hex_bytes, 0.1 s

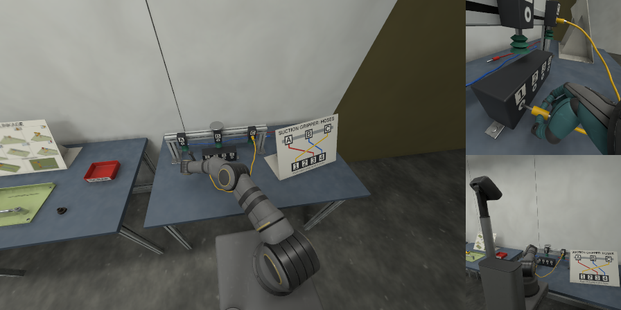R -145 751 577, -17 81 56, 98 11 15, 4, tips 14 25 91, 16 46 92, 6 38 53. Base. Head -9 49. Camera 782, 0 75 66, 100 0 0

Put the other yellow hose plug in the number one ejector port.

819808811800800800FFF7FE81A7F47FE7F17F3800800800800800800800800
